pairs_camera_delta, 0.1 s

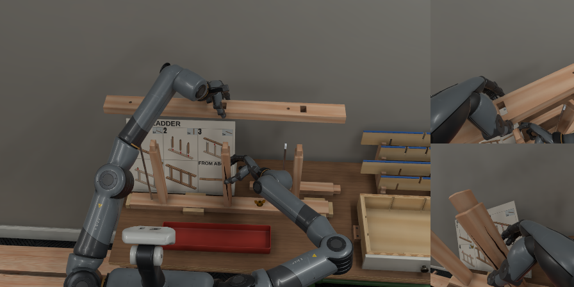R 48 101 1925, -84 31 44, 9 -73 68, 69, tips 17 4 124, 27 89 125, 6 90 124, -13 40 67. L 26 -114 1689, 35 66 67, -9 73 -68, 51, tips 17 -18 123, 27 -86 125, 6 -86 125, -14 -43 56. Base. Camera 1692, -5 -68 -73

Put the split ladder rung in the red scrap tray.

R: position x=+0 y=+0 z=-1 grip=-2 thumb thumb_x=+0 thumb_y=+2 thumb_z=+0 index index_x=+0 index_y=-2 index_z=+0 middle middle_x=+0 middle_y=-3 middle_z=+0 ring ring_x=+0 ring_y=+0 ring_z=+0 | L: position x=-1 y=-1 z=-2 rotation rx=+0.1 ry=+0.0 rz=+0.0 grip=-15 thumb thumb_x=+4 thumb_y=-31 thumb_z=-9 index index_x=-1 index_y=+17 index_z=-2 middle middle_x=+0 middle_y=+16 middle_z=-3 ring ring_x=+0 ring_y=+0 ring_z=+0 | base forward=+0 left=+0 turn_left=+0.0
